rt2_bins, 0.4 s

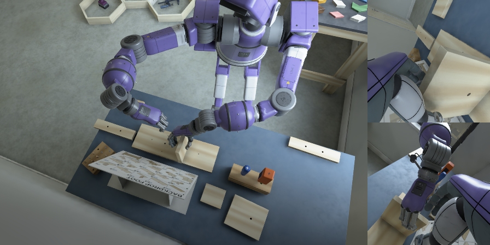R 484 -352 327, 2 1 -100, 12 99 1, 44, tips 15 17 125, 22 76 125, 4 76 125, -12 77 122. L 510 -259 157, 49 -10 -87, 31 95 6, 43, tips 15 -18 124, 21 -76 125, 4 -76 125, -13 -77 122. Base. Camera 854 -122 1194, -40 -12 -91, -13 99 -8

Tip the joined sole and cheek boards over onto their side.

0 128 128 128 128 128 128 139 128 128 128 128 128 128 128 128 128 128 128 128 128 128 128 128 128 128 165 128 124 128 128 131 128 128 132 128 128 132 128 128 128 128
